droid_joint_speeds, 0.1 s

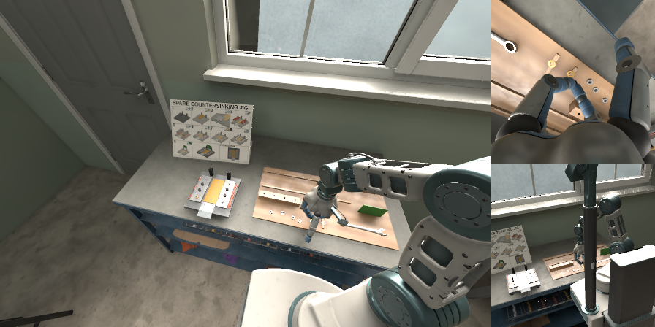R joints 59 -90 11 130 0 39 -51, 398 4 57, 0 -1 -100, 15 99 -1, 0, tips 0 -8 157, 98 0 156, 0 8 157, -98 0 155. Torso joints 578. Base. Camera 16 182 728, 65 16 -74, 24 -97 0

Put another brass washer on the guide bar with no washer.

[-0.57, 0.04, 0.22, -0.43, 0.00, 0.20, 0.52, 1.00, 0.000, 0.000, 0.000, 0.000, 0.000, 0.000, 0.000, 0.000, 0.000, 0.000, 0.000, 0.000, 0.000, 0.000, 0.000, 0.00]
